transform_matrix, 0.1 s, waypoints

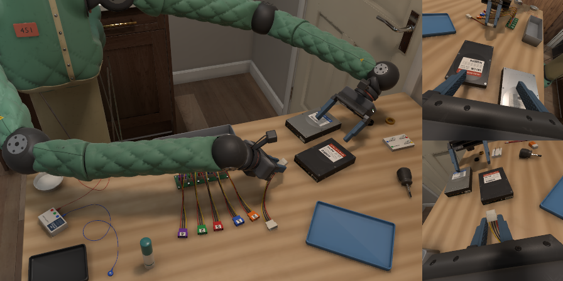R 737 540 57, -14 77 -62, 98 18 0, 22. L 653 768 63, 15 -79 -60, -98 -19 0, 110. Camera 1407 98 863, -69 25 -67, 34 94 0
right matrix: -0.107 0.984 -0.145 0.737 0.607 0.180 0.774 0.540 0.787 -0.005 -0.617 0.057; gripper: 0.022
left matrix: 0.115 -0.982 0.151 0.653 -0.589 -0.189 -0.786 0.768 0.800 0.002 -0.600 0.063; gripper: 0.110

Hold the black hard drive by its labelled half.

right matrix: -0.105 0.986 -0.129 0.775 0.607 0.166 0.778 0.524 0.788 0.003 -0.616 0.055; gripper: 0.001
left matrix: 0.094 -0.986 0.136 0.704 -0.565 -0.165 -0.809 0.751 0.820 -0.001 -0.572 0.056
